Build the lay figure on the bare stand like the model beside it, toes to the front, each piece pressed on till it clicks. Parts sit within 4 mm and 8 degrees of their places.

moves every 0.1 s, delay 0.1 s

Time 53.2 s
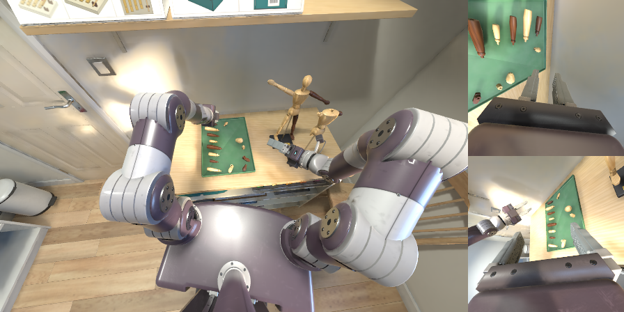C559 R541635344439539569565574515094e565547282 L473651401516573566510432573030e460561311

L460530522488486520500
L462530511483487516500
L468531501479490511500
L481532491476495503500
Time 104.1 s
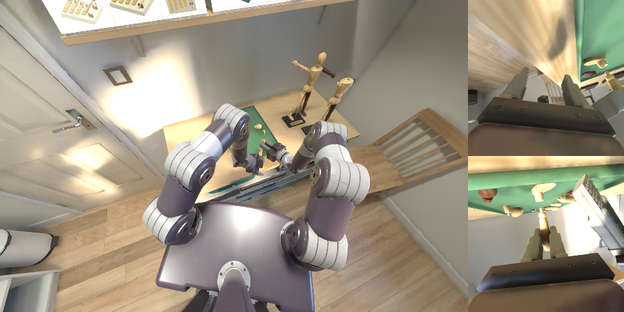C559 R538679378444531577419501441018e567593321 L538697347558580518519466592068e496582325

R498506500500500501500
R498506500
R499504500 L499499499
R500503499
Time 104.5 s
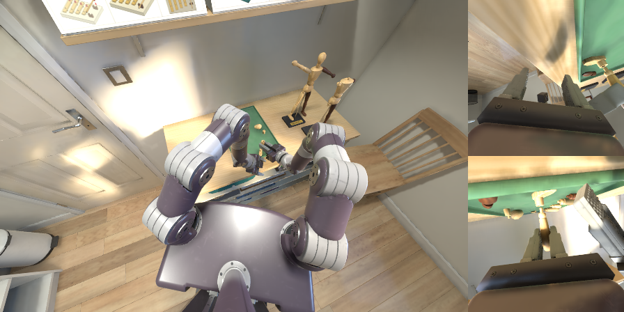C559 R537681378444531577419500441018e567595321 L538697347558580518519466592068e496582325

R500503499
R499503499
R499503499
R499502499
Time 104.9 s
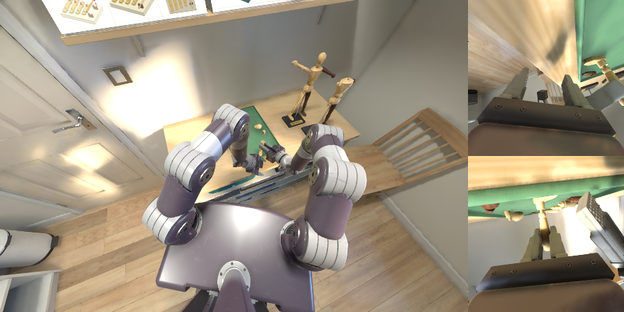C559 R537683378444531577419500441018e567597322 L537697347558580518519466592068e496582325

hold
hold
R499504499499500499500
R499508499498500499500
R499510499498500499500
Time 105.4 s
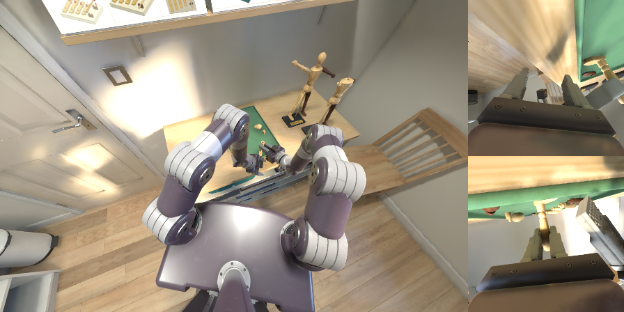C559 R537684379444531577419500441018e567598322 L538697347558580518519466592068e496582325

R499512499
R499512498497500498500
R499511497
R499507497497500499500
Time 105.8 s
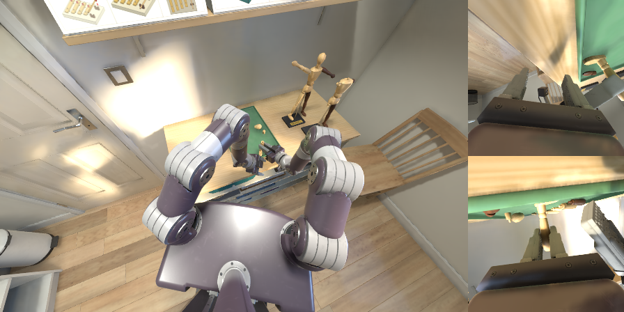C559 R538684380444530577419501441019e568600324 L538697348558580518519465592068e496583326

R499502497
R499497497498500500500
R499493497
R499488498
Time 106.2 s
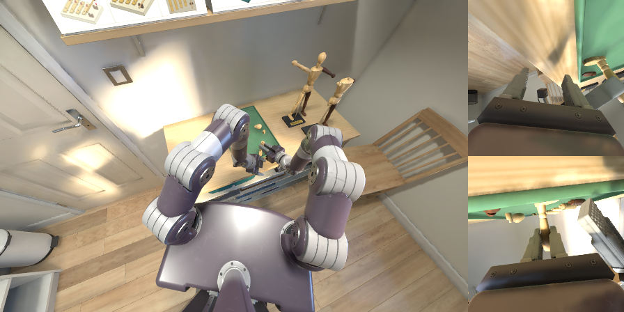C559 R537684379444531577419500441019e567598322 L538697347558580518519466592068e496582325

R499485498
R499490499
R499496499
hold
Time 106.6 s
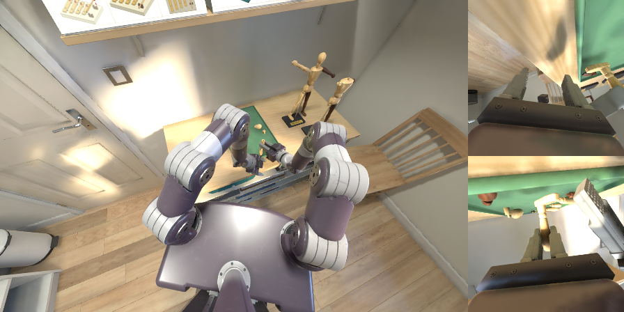C559 R537679378444531577419500441019e567594321 L538697347558580518519466592068e496582325

hold
hold
R499493499 L490495503505507501467
R499487499 L480491507511516503500
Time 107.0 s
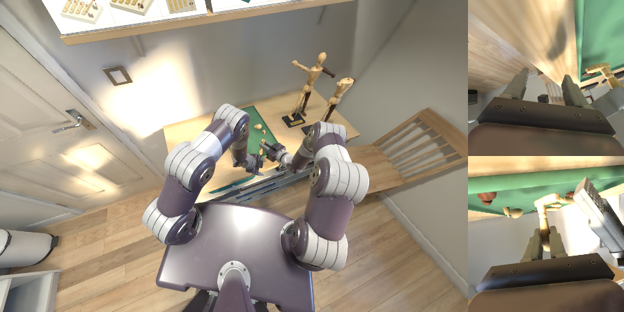C559 R537679378444531577419500441019e567594321 L537697347558580518520465592068e496582325

R499481499500501502500 L468487512518526504500
R499478499499502504500 L460487513523532505500
R500476498496503507500 L453487513526536506500
R501477496495505510500 L452487511528536506500
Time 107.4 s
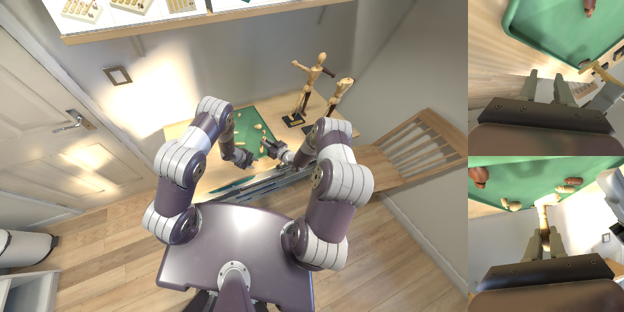C559 R538672378445530578418496443019e567588320 L524692352560578516554446564035e485578329

R502479496495506511500 L450487509529537506500
R502483496495505511500 L449485508531538506500
R501487497496504509500 L448484505531538507500
R501490497497503507500 L446484504532538507500
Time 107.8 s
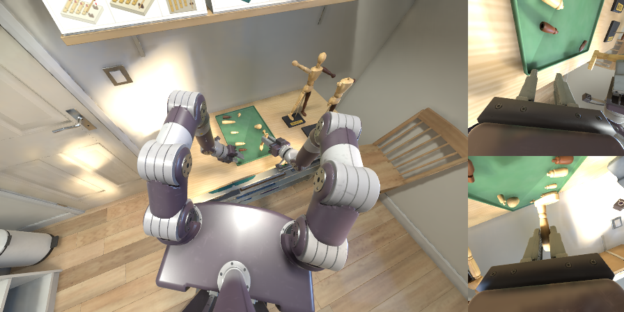C559 R539664377446528579416479450019e567581317 L503686356563576515577436501035e467574331

R500494498 L447485502532536508500
L450486501531534508500
L456487501527529508500
L463489500522524507500
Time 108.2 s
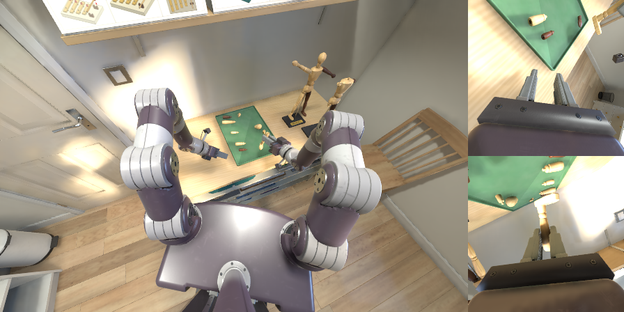C559 R539662376446527580416474452019e567579316 L482680357563575517567458439035e450570328

L472491499517519506500
L480494498512513504500
L490497499506507502500
hold
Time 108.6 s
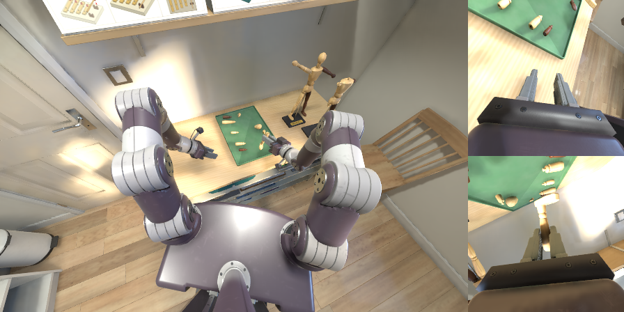C559 R539662377446527580416474452019e567579316 L472677357563576518552477418035e441567324

hold
L501499499
hold
hold
hold
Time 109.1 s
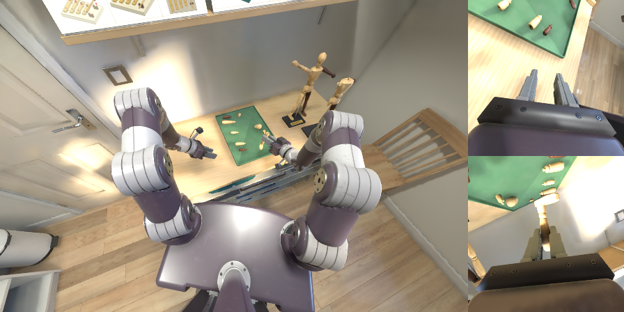C559 R539662377447527580416474452019e567579316 L471677357563576518550478416035e441567324

R501499498 L501499499
hold
hold
hold
B502497496
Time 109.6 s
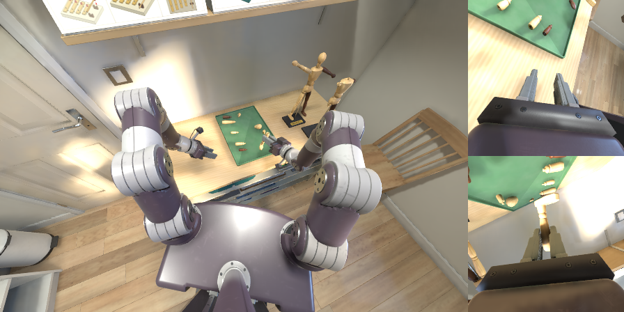C559 R539662376447527580416474452019e567579316 L471677357563576518550478416035e441567324

B508488486
B517475471
B525462458
B530454449
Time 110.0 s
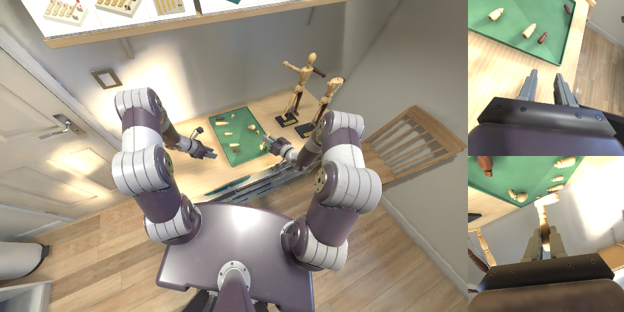C559 R541661377447527580416475453019e567579318 L473677358563575518550478416035e441567323

L505500501500500501500 B531451446
B531451446
B527458452
B520468463
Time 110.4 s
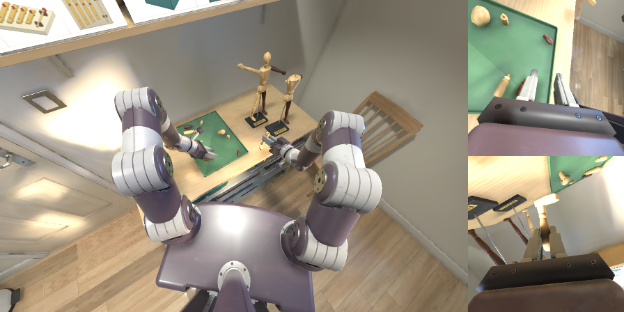C559 R539662376446527580416474452019e562579315 L471677357562576518550479416035e436567320

B512481478
hold
hold
L496499499
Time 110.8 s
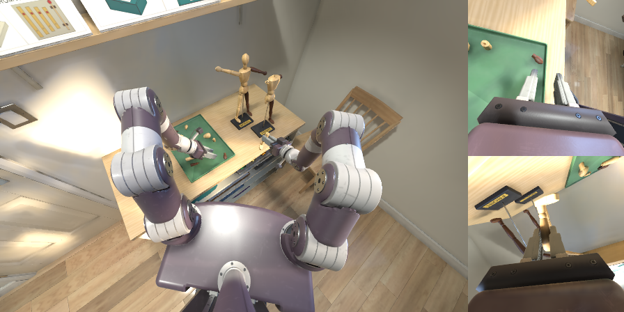C559 R538662376446527580416474452019e565578316 L470677357562576518550479416035e439567323

hold
hold
hold
hold
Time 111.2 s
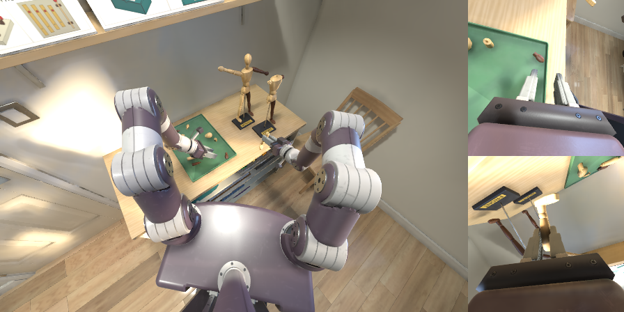C559 R539662376447527580416474452019e567579316 L471677357563576518550479416035e441567323

hold
hold
hold
L495500504506508503500
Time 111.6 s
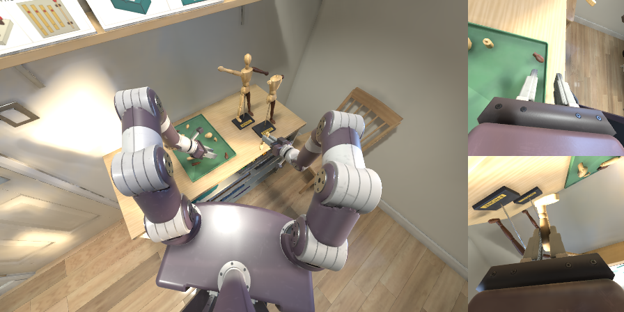C559 R539662376447527580416474452019e567579316 L471677357563576518550479416035e441567323

L490501510513516506500
L483502515519525509500
L477502519523532511500
L473502521526537513500
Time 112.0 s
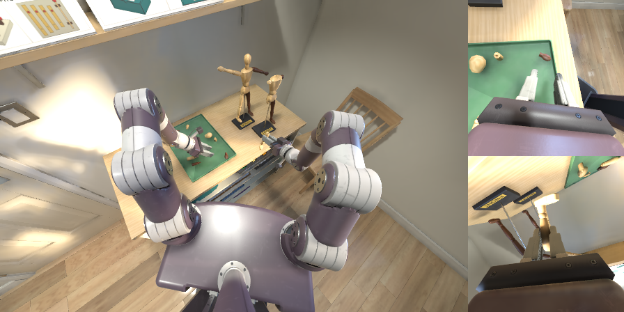C559 R539662376447527580416474452019e567579316 L466678362560578517527500404035e440568324

L471503522528540514500
L470503522527540515500
L470503522526541515500
L470503521524541515500
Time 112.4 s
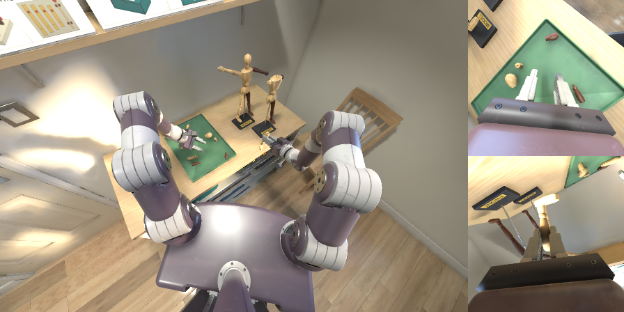C559 R539662376447527580416474452019e567579316 L454679372554583515467537413035e436572326

L468503521524542516500
L467503520522542516500
L466503520521543517500
L465503520519544518500
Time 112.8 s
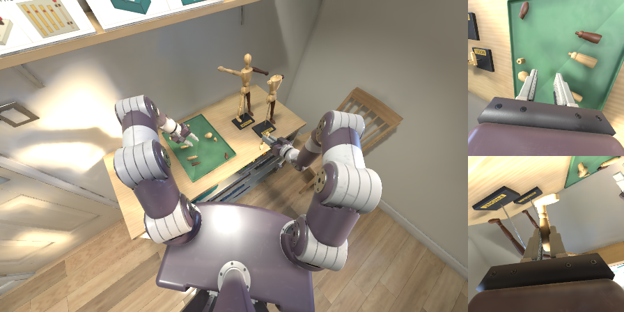C559 R539662376447527580416474452019e567579316 L442681380545588513423546456035e433577329

L465502520518544518500
L464502520516545518500
L464502519514544518500
L463501519512544519500
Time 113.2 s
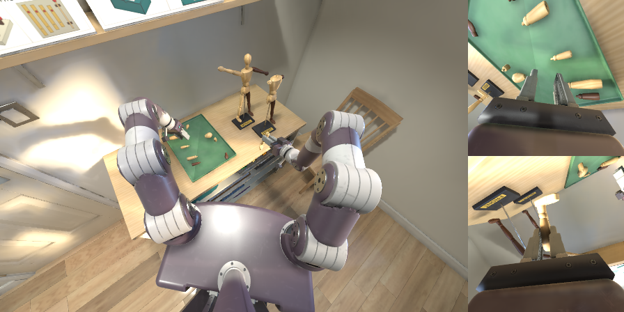C559 R539662376447527580416474452019e567579316 L425682390529595511408524532035e430583332

L463501519511544519500
L466501516508540518500
L470501514506535517500
L476502511504528514500
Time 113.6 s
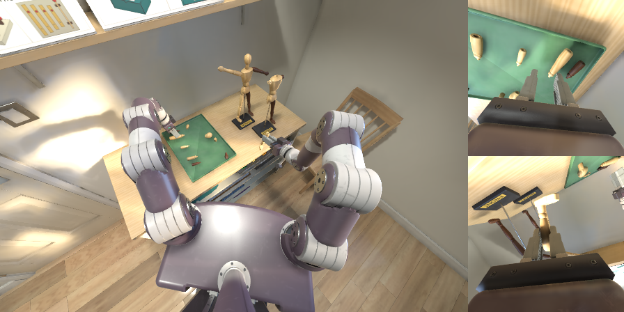C559 R539662376447527580416474452019e567579316 L410683397511599512442497581035e428590335

L482504508502521510500
L490510504501511506500
L497514501501504503500
L501511499
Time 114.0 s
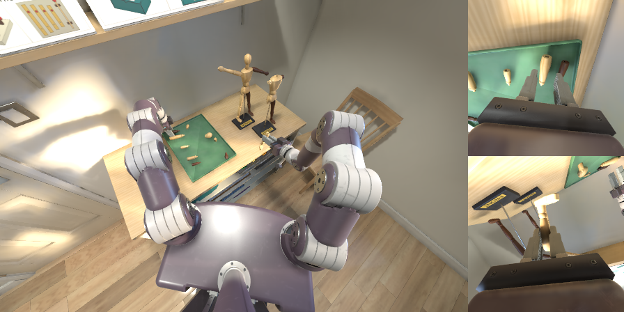C559 R539662376447527580416474452019e567579316 L403687401502599512466489593035e427595337

hold
hold
hold
hold
L502509499501500499500
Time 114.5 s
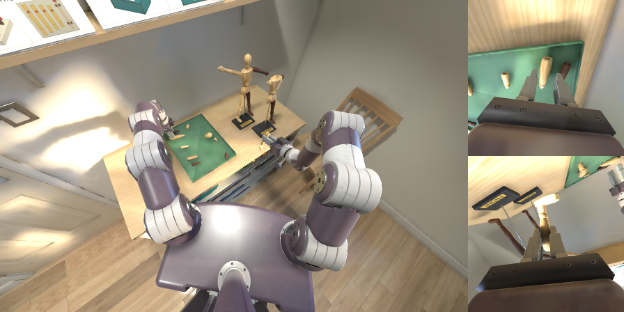C559 R539662376447527580416474452019e567579316 L403689401502599513466488593035e427597337

L504518500501500498500
L503522501
L502520502
L502514502
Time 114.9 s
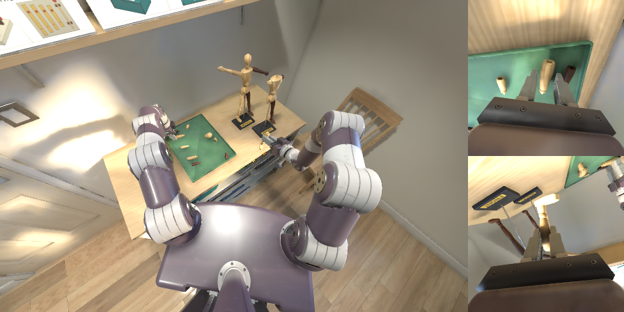C559 R539662376447527580416474452019e567579316 L404696401503599513466489593035e426602338

L501508501
hold
hold
hold
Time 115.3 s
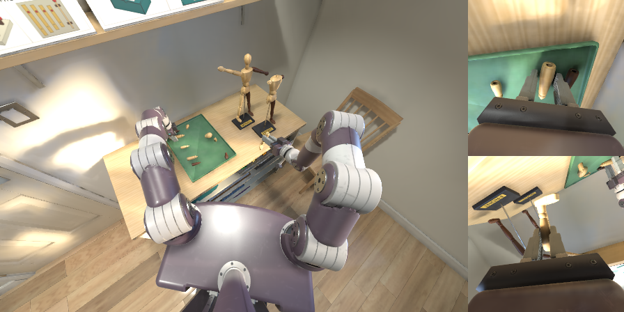C559 R539662376447527580416474452019e567579316 L404700402503599513465488593035e426607339

L501500499500500500465
hold
hold
L500499499
R500500500 L500497499
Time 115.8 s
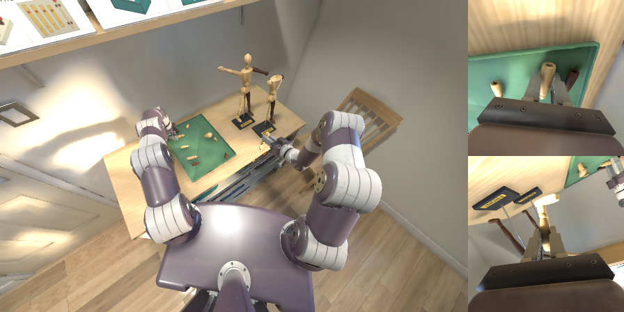C559 R539662376447527580416474452019e567579316 L405700402503599513465489593024e426607339

R497503502499497501500 L500488498
R493506504498494503500 L501478499
R490510507496491504500 L504475502501502503500
R487512509495488503500 L510481506502506506500
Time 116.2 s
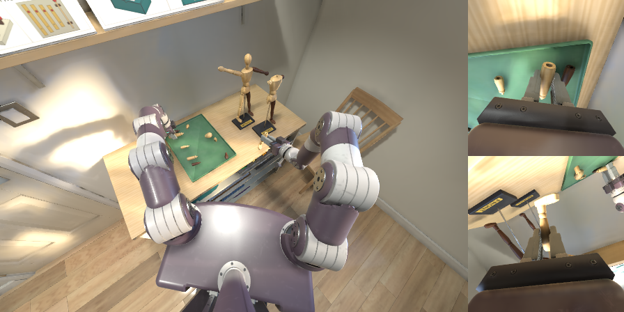C559 R538664377443527577418472449019e568581317 L404695402503599514465488593024e427603338

R485515511495486502500 L517488515505513511500
R484516511494485501500 L525495522507519516500
R484517510494484500500 L534496530511526520500
R485517509494484498500 L542494535514531521500
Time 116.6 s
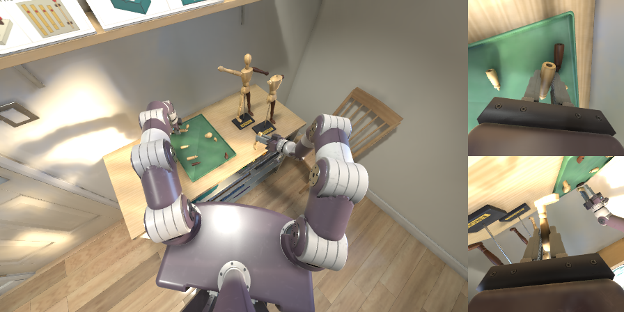C559 R530671383426531560432464436019e567588322 L412691409489597522490477597024e434597339

R488515508495487496500 L549492536517534520500
R490513507496489495500 L554490535518536517500
R492509505497491495500 L557488530518537513500
R493506505497492496500 L561486526519538511500
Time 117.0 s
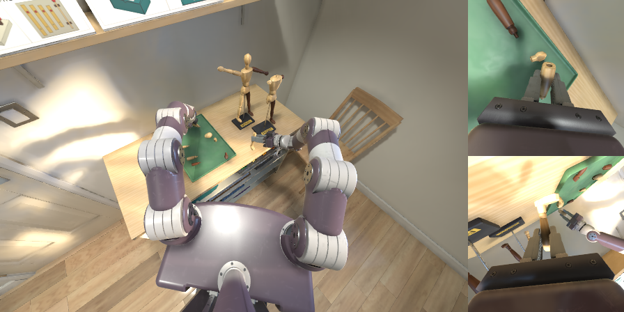C559 R525677386418539543444463426019e566595326 L433687425483584551544460580024e447596339

R496498506498495497500 L562484520519537509500
R499491505 L563481515519537508500
R500488504 L564478510519537507500
R500489503500500500500 L565476505519537505500
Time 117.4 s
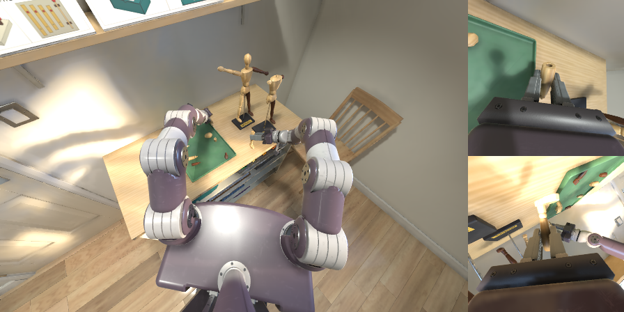C559 R523676389417543537447463424019e564596328 L459681433507566574581453534024e455596337

L564477497517536503500
R500497500 L564476489516537501500
L563475482514537498500
L562475476512537497500
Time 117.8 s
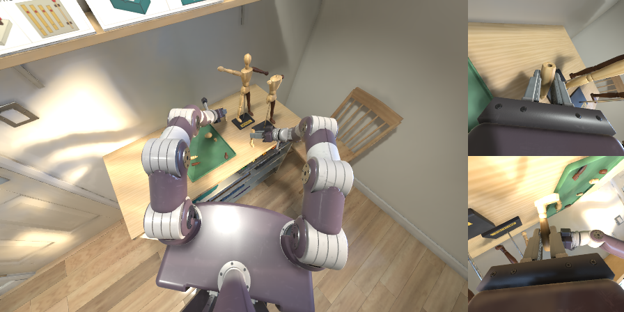C559 R523674390417543536447463424019e564594328 L486671431545549575586455478024e458594337

L560476469511537496500
L557475464510536495500
L552475460508535495500
L546476459507533496500
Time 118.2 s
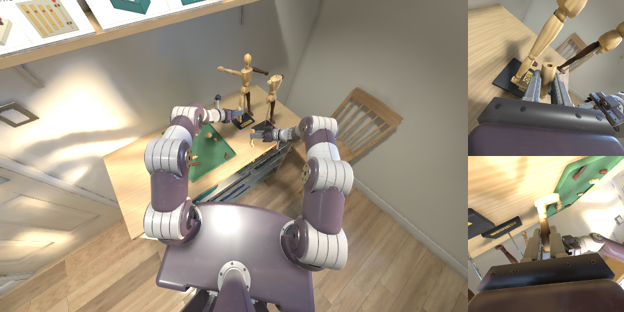C559 R523674390417543536447463424019e564594328 L510662418579536549561457433024e460593338

L537479462506528496500
L530482466504524497500
L521486474503518498500
L514490480502513498500
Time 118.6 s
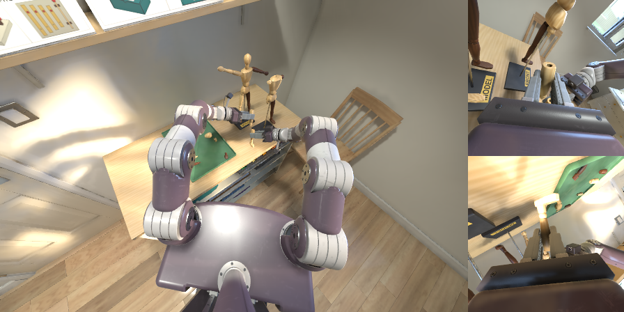C559 R523674390417543536447463424019e564594328 L524655405593531521533460414024e464593339

L506494489501507499500
hold
hold
hold
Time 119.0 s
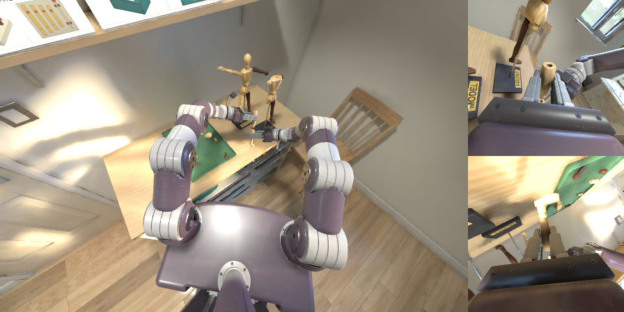C559 R523674390417543536447463424019e564594328 L527653400595529510521461410024e465593339

hold
L500499499
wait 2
R499494501
R499491503499499499500
R499491503
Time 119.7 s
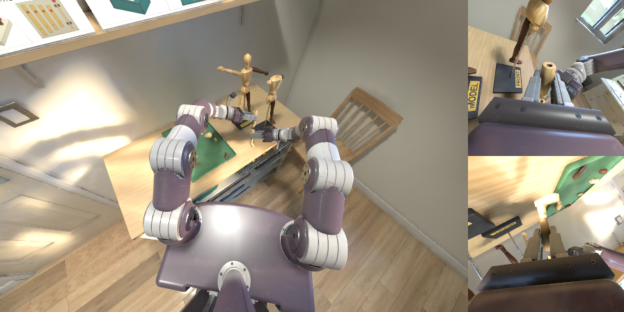C559 R523674390417543537447463424019e564594328 L527653400595529510521461410024e465593339

R500494501
R500495501
R500495501
R500495501
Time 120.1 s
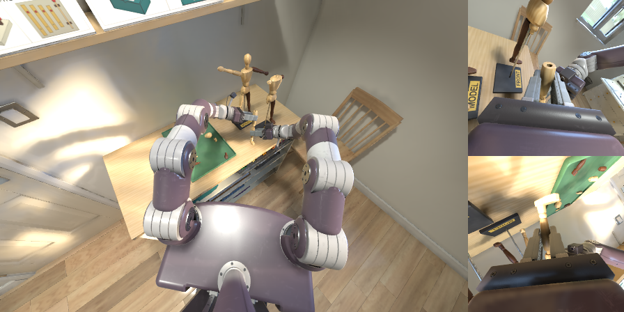C559 R523671391417544535447462424019e563592328 L527653400595529510521461410024e465593339

R500495501
R500496500
hold
hold
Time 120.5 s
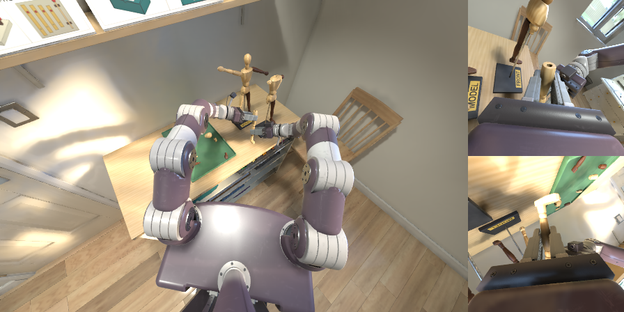C559 R523670392417544535447462424019e563591327 L527653400595529510521461410024e465593339

hold
R500495500501501501500 L500503497
R500490501 L499507497500501501500
R500488502502501501500 L499510496499501502500
R501486504503501502500 L499512495499501503500
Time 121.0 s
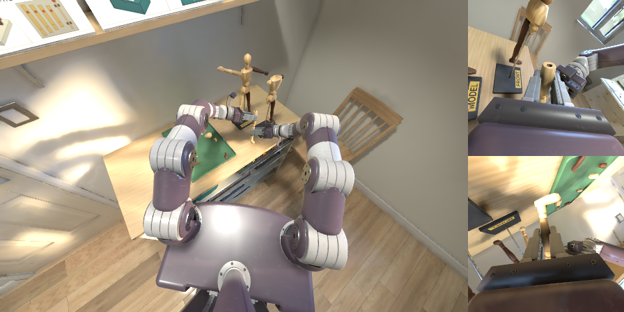C559 R523669392418544536447462424019e563591327 L527653400595529510521461410024e465593339

L499512494
L500511494
R502491503502500501500 L500507495500501502500
R502495502 L500503496500500501500
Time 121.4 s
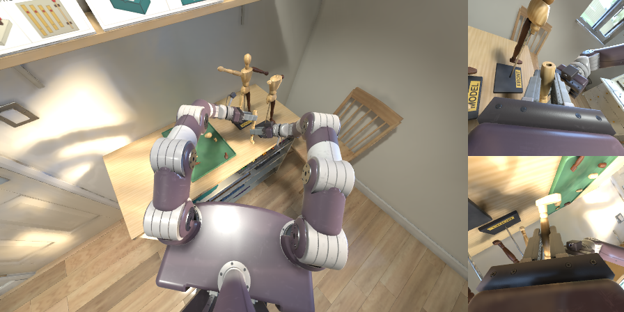C559 R523669392418544536447462424019e563590327 L527653400595529510521461410024e465594339

R501496501502500501500 L500502496
hold
L500502496
hold
